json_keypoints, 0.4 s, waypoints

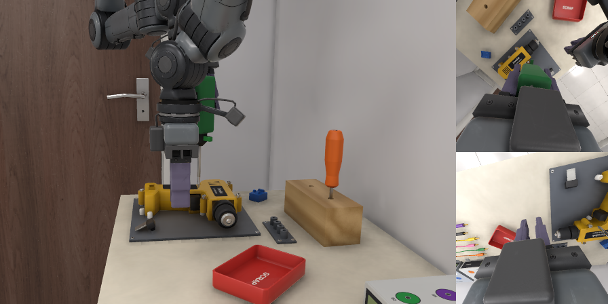R 173 -213 91, 0 0 -100, 0 100 0, 18. L 226 -65 222, 20 -26 -95, -78 -62 1, 46. Base. Camera 126 -878 297, 18 96 -19, 98 -18 2
{"right": {"points": [172.3, -212.4, 211.3, 172.9, -231.8, 91.4, 172.7, -193.8, 91.3]}, "left": {"points": [202.1, -34.1, 335.3, 199.8, -85.6, 222.1, 251.5, -44.4, 221.5]}, "base": [0.0, 0.0, 0.000]}

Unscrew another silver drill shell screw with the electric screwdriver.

{"right": {"points": [173.1, -212.6, 210.7, 172.9, -230.9, 90.6, 173.1, -193.0, 90.9]}, "left": {"points": [133.2, 10.0, 342.7, 124.3, -37.8, 229.4, 175.1, -12.6, 229.0]}, "base": [0.2, 0.0, 0.000]}
